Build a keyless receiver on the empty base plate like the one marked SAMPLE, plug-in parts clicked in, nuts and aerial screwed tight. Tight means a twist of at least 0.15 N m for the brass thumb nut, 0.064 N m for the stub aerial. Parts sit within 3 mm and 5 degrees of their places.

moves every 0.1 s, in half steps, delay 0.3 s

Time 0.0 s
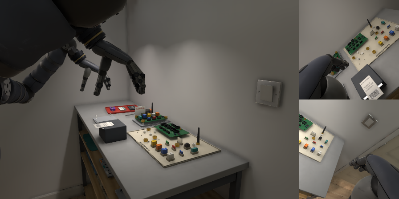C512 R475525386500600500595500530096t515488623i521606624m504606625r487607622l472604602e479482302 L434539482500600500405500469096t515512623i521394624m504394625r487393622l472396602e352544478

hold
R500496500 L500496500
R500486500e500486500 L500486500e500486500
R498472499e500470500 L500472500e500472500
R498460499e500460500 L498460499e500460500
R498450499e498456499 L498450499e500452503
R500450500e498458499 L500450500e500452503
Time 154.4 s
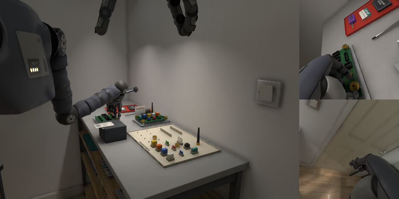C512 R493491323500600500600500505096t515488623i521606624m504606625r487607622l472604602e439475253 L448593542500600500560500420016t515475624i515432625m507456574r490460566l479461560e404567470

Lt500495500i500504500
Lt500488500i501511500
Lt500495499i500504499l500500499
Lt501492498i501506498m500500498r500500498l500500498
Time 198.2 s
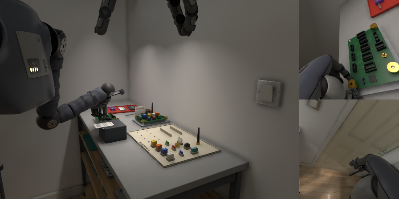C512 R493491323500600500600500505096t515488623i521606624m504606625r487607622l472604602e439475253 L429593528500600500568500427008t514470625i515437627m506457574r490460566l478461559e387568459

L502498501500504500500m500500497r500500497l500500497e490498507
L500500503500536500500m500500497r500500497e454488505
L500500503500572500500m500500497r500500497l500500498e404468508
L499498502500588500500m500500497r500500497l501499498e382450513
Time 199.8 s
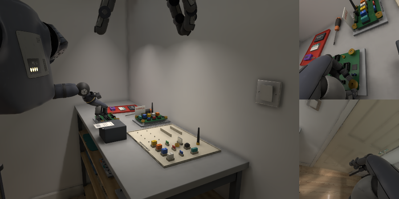C512 R493491323500600500600500505096t515488623i521606624m504606625r487607622l472604602e439475253 L429592529500600500445500417010t515471624i515437625m507456566r490459558l478459553e347545465

L502500501500400503500m500502504r500501503l501502503
L502500501500400503500m500501504l501502503e614560499
L500502500499402502500r500500502l500501504
L500510500499424502500r500500502
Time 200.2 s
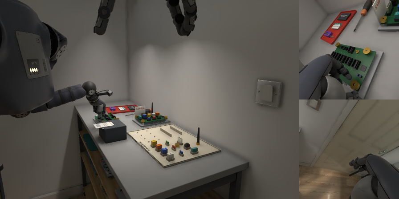C512 R493491323500600500600500505096t515488623i521606624m504606625r487607622l472604602e439475253 L429591528501600500495500400015t515475624i515432626m507457568r490459560l478459554e360557460

L501518498500450503500m500499502l500500502
L500514500500474503500r500500502
hold
Lr500500502
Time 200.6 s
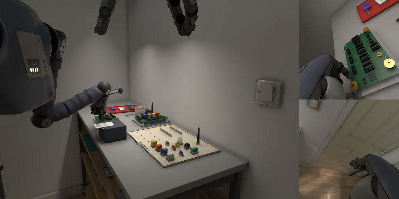C512 R493491323500600500600500505096t515488623i521606624m504606625r487607622l472604602e439475253 L429592528501600500559499419015t515475624i515431626m507458572r491460563l478461558e383567460

Lt500496500i500504500
Lt500488500i500512500
Lt500496499i500504499
Lt501493498i501507498m500499498r499500498l500500498
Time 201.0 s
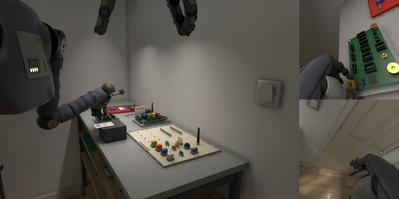C512 R493491323500600500600500505096t515488623i521606624m504606625r487607622l472604602e439475253 L429594528500600500568500427015t515475624i515431626m507457574r491460565l479461559e387569460

Lt502488496i502510496m500500497r500500497l501500497
Lm500500497
L500498500500504500500t501487497i501511497m500500497r500500497l501499497
L499498502500536500500m500500497r500500497e452486501
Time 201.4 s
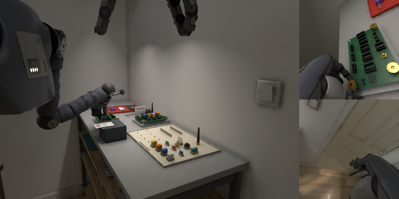C512 R493491323500600500600500505096t515488623i521606624m504606625r487607622l472604602e439475253 L429594528500600500568500427009t515471624i516437625m507456573r490460564l479461558e387569460

L499500502501572498500m500500497l500500498e400466510
L497500500501588498500m500500497r500500497l500500498e379450514
L497500500498592499500
L500500500498594499500t499487496m500500497r500499497l500499498e393428519
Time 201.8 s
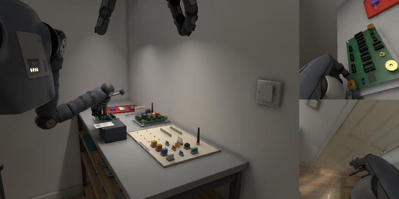C512 R494491323500600500600500505096t515488623i521606624m504606625r487607622l472604602e439475253 L429594529499600500553500415007t515470624i515439625m507457569r490460561l479460555e376565460

L500500500500594500500
L500500500501592498500
L498500499500588497500t498491497i501508497m500499499r499499499l500499499e431412538
L497498500500558497500t500497499i501503499m500499500r499500500l500499500e467452517
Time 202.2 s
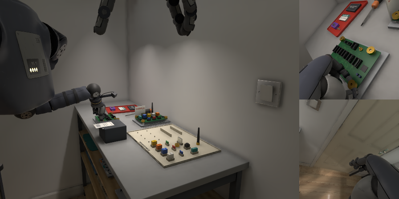C512 R493491323500600500600500505096t515488623i521606624m504606625r487607622l472604602e439475253 L429594528499600500495500400007t517469624i515439625m507456566r491460558l479460553e358555463

L499496502t500501500i500501500m500500501r500500501l500500501e495498494
L500490500498490499500t500503500i500499500l500501501e516532472
L501482498500468500500t500504500i500498500e531548466
L501488498500440500500t500504500i500497500e551566463
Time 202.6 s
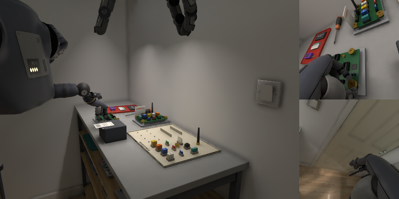C512 R493491323500600500600500505096t515488623i521606624m504606625r487607622l472604602e439475253 L429594529500600500439500421007t517469624i515437625m507456564r490459557l478459552e344540469

L500498500499416502500i500496500m500500502r500501502l501500501e573576467
L500500500499404502500t499502500m500502504l500500502e585570484
L502500501502400501500m499500507r499499504l501502503
L500500503502400501500m499500506r500499504l501502503e612560497
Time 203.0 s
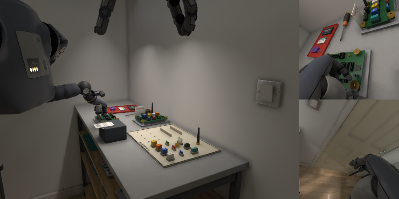C512 R493491323500600500600500505096t515488623i521606624m504606625r487607622l472604602e439475253 L429591528500600499468500405013t517473624i515434625m507456565r490459558l478460553e355553461

L500500500499404502500m500500502r500500504l501502503
L500508500499424502500t499500500m500500502r500500502l500500502
L501518498500450503500m500499502r500500502
L500514500500476503500m500499502r500500502l500500501
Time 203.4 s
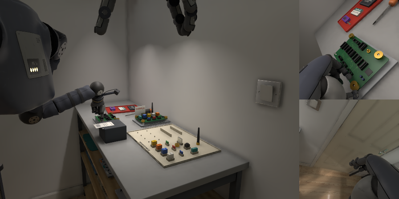C512 R493491323500600500600500505096t515488623i521606624m504606625r487607622l472604602e439475253 L429591529501600500541500409015t516474624i515432625m506457572r490459563l479462556e378566460

Ll500500501
L500500500500498500500l500500501
L500500500t500497500i500503500l500499501
Lt500489500i501511500
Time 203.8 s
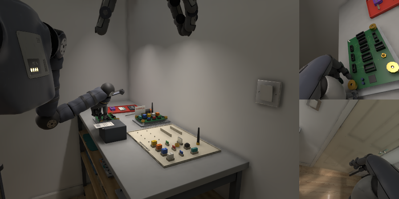C512 R493491323500600500600500505096t515488623i521606624m504606625r487607622l472604602e439475253 L429594528500600500567500426015t515475624i515432625m506457574r490459565l479462558e386568459

Lt500497500i500503500
Lt501493498i501507498m500500498r500500498l501500499
Lt501489496i501509496m500500497r500500497l501500497
Li501510497m500500497
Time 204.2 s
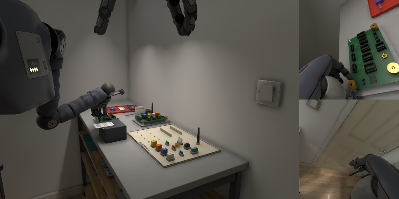C512 R493491323500600500600500505096t515488623i521606624m504606625r487607622l472604602e439475253 L429594528500600500568500427010t515471624i516435626m507456574r490459566l478461559e387569459

Lt501488497i501510497m500500497r500500497l501500497
Lm500500497r500500497
Lm500500497l500500498
Lm500500497r500500497l500500498
Lm500500497l500500498
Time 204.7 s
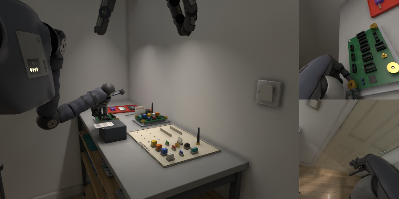C512 R493491323500600500600500505096t515488623i521606624m504606625r487607622l472604602e439475253 L429594528500600500568500427007t515470624i516439625m507456571r490459562l479461556e387569459

hold
Lm500500497r499499498l500499498
L499500502500518500500
L499500502500556500500e428478503
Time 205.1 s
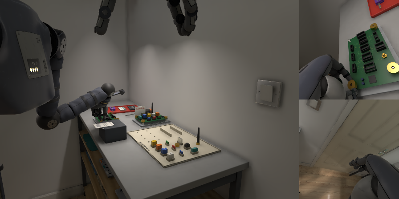C512 R493491323500600500600500505096t515488623i521606624m504606625r487607622l472604602e439475253 L429594528500600500568500427007t515470624i515439625m507456566r491460559l479461553e387569459

L499500502500582500500t500488497m500499498r500499499l500499499e385456516
L499500502500592500500
L500500500498594499500e387434517
L500500500498594499500r500499499l500499500
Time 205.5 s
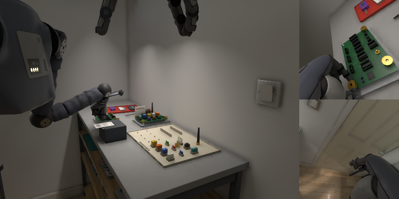C512 R493491323500600500600500505096t515488623i521606624m504606625r487607622l472604602e439475253 L429594528499600500538500407007t515470624i516439625m507456564r490459557l479460551e373564461

L500500500500592497500
L500500500500592497500
L498498499500576497500t500494498i501506498e447430530
L500498500500538497500t500499500i500501500e483478502
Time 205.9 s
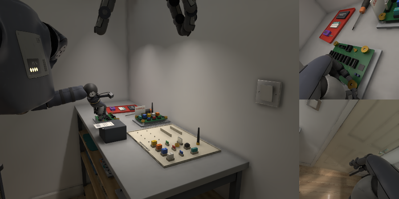C512 R493491323500600500600500505096t515488623i521606624m504606625r487607622l472604602e439475253 L429594528499600500469499405007t515469624i515438625m507455563r490457556l478458551e351548466

L499494502501504498500t500502500i500499500e507518480
L499486502500480500500t500503500i500498500e521540468
L500484500500456500500t500503500i500497500
L500492500500428500500t500503500m500500501r500501501l500501501e559568465
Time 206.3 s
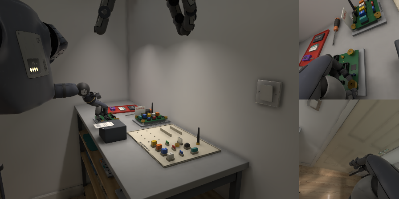C512 R493491323500600500600500505096t515488623i521606624m504606625r487607622l472604602e439475253 L429593529500600500440500420010t515471624i515437625m507455563r490457556l478458551e345541468

L500500500500408500500i500497500m500501505r500502504e578572476
L500500500499402502500m500501506l501503504e591568489
L500500500499400502500i500498500m499500506r500501507l501502506
L500500500500400503500m499500502e616556500
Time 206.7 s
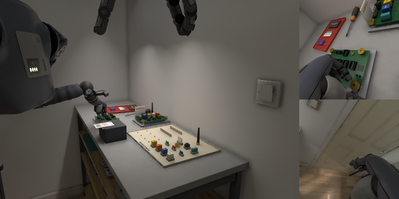C512 R493491323500600500600500505096t515488623i521606624m504606625r487607622l472604602e439475253 L428591529501600500485500401014t515474624i515434625m507455564r490459558l478459552e357555461

L501506498500412503500m500500502r500500504
L501514498500438503500m500500502r500500502l500500502
L500516500499464502500r500500502
L498510499500484500500m500500502l500500502
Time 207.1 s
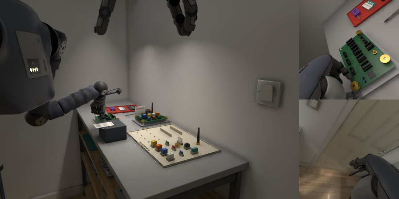C512 R493491323500600500600500505096t515488623i521606624m504606625r487607622l472604602e439475253 L428591529501600500554500416015t515474624i515432625m506456569r490460564l479461558e380567460

Lm500500502
L500500500m500500502
Lt500493500i500506500m500500503
Lt500489500i501511500m500500502
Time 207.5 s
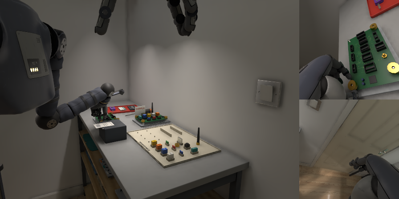C512 R493491323500600500600500505096t515488623i521606624m504606625r487607622l472604602e439475253 L428594528500600500567500426015t515474624i515432625m506456571r490460566l478461559e386568459

Lt500494500i500507500
Lt500497499i500500499m500500499r500500499l501500499
Lt501493497i501504497m500500497r500500497l501500497
Lt501489496i501508496
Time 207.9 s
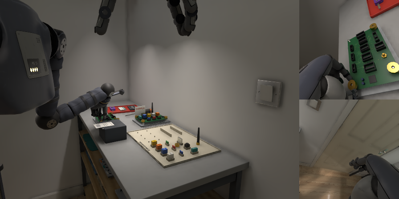C512 R493491323500600500600500505096t515488623i521606624m504606625r487607622l472604602e439475253 L429594528500600500567500426009t515471625i516437626m506456574r490460566l478461560e386568459

L499500502500520500500m500500497r500500497l501500497
L500500503500560500500t501487497i501509498m500500497r500500497l501499497e425478503
L499498502500590500500m500500497r500500497
L496498502500602500500m500500497r500500497l500500498
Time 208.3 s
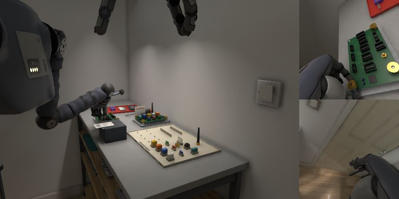C512 R493491323500600500600500505096t515488623i521606624m504606625r487607622l472604602e439475253 L429594528500600500566500425008t515470624i516438624m506456572r490460564l479461557e386568459

L499500502500604500500m500500497r500500497l500500498e378424518
L499500502501604498500m500500497l500500498
L499500502500602497500m500500497r500499497l500499498
L500500500500602497500
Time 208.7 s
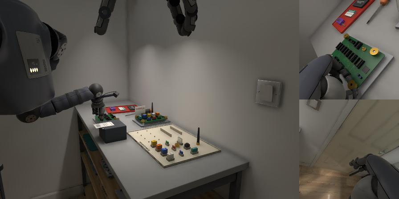C512 R493491322500600500600500505096t515488623i521606624m504606625r487607622l472604602e439475253 L429594529499600500495500400007t517469624i516439624m507456567r490460560l479460554e360556462

L500498500500584497500t499494498i501505498r500500499
L499496502500542497500t500499500i500501500m500500501r500501501l500501501
L499494502500504500500t500502500i500499500e498502496
L500486500500480500500t500503500i500498500r500500501e515550461
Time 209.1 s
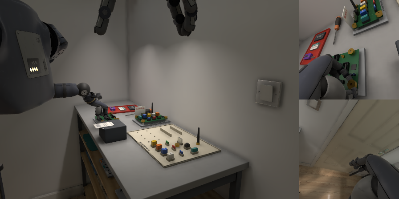C512 R493491323500600500600500505096t515488623i521606624m504606625r487607622l472604602e439475253 L429594528500600500430500428007t517469624i515438625m507456565r491459557l479460552e342533474

L501484498500460500500t500503500i500497500m500500501e535586437
L498492499500436500500t500503500i500498500m500500501r500500501e560600430
L500500500500420500500t499503500i500498500m500499503r500500503l500500503e569586449
L502500501500416500500i500498500m500499504r500500504e567564478
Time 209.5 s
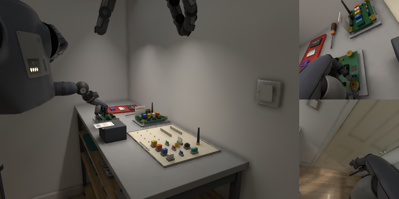C512 R493491323500600500600500505096t515488623i521606624m504606625r487607622l472604602e439475253 L429591529500600500439500421011t517472624i515436625m507456566r491460558l479461553e345541468

L500500500499416502500t499501500r500501503l501501503e567548501
L500500500500416503500r500500502l501501503
L499500502500416503500t499500500i500499500m499500502r499500502e593552500
L500500500500416500500
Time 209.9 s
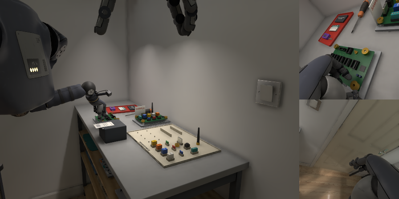C512 R493491323500600500600500505096t515488623i521606624m504606625r487607622l472604602e439475253 L429591528501600499496499400016t516474624i515433625m507455570r491460562l479461556e360556461

L500504500500424503500m500500502r500500502l500500501
L501514498500442503500m500500502r500500502l500500501
L502516501500466503500e539510502
L499510502499486502500l500499501e514502505
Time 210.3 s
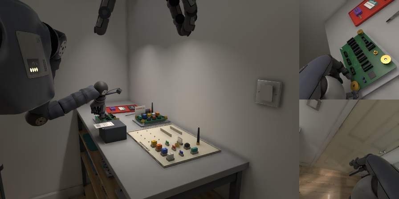C512 R493491323500600500600500505096t515488623i521606624m504606625r487607622l472604602e439475253 L428591529501600500549499413016t515475624i516432625m506455571r490460564l479462558e375565460

L497502500500496500500m500501501
hold
Lt500493500i500506500m500501501
Lt500489500i500510500
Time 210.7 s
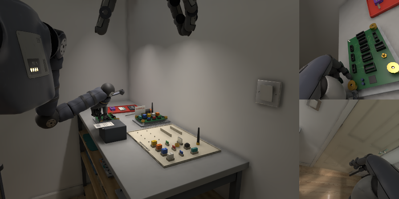C512 R493491323500600500600500505096t515488623i521606624m504606625r487607622l472604602e439475253 L428594529500600500567500426016t515475624i516431625m506456573r490460566l479461559e385568460

Li500510500
Lt500498499i500499500
Lt501494497i501502498m500500498r500499498l500500498
Lt501489496i501507497m500500497r500500497l501500497
